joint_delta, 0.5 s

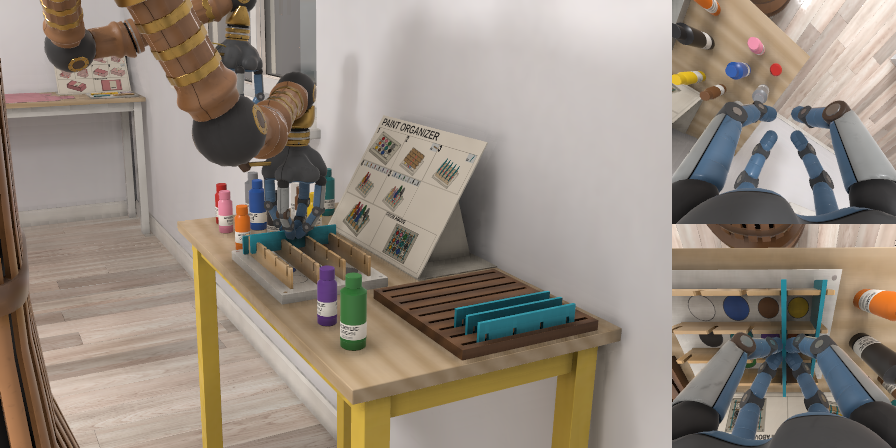R joints -9 26 -51 81 21 -98 11, 505 179 895, -3 0 -100, 66 75 -2, 7, tips 0 -14 177, 13 1 178, 1 13 177, -12 -2 177. L joints 91 46 -77 105 48 -116 -3, 486 596 1082, -11 -2 -99, -99 6 11, 37, tips 0 28 179, 28 0 179, 0 -28 179, -28 0 179. Torso joints 583. Base. Camera 20 -1302 1351, 35 90 -27, 93 -36 0

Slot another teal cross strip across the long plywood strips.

R497498500481497520496493t501511494i484490490m494485491r513510492 L500500500500500500500501t500500500i500500500m500500500r500500500 B500500500
